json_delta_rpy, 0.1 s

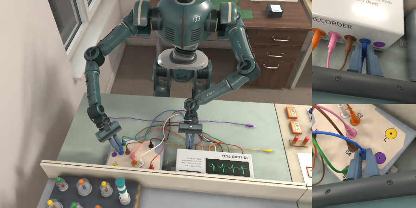R 631 -257 67, 41 50 -76, 78 -63 1, 10. L 584 71 45, 77 2 -64, 1 -100 -2, 11. Base. Camera 1301 48 1145, -66 -12 -74, -13 99 -4

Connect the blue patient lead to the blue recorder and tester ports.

{"right": {"position": {"x": -0.3, "y": -0.3, "z": -5.0}, "rotation": {"roll": -0.2, "pitch": 0.3, "yaw": 0.2}, "grip": 0.00}, "left": {"position": {"x": 3.8, "y": 0.2, "z": 0.0}, "rotation": {"roll": -0.1, "pitch": -0.3, "yaw": 0.0}, "grip": 0.00}}
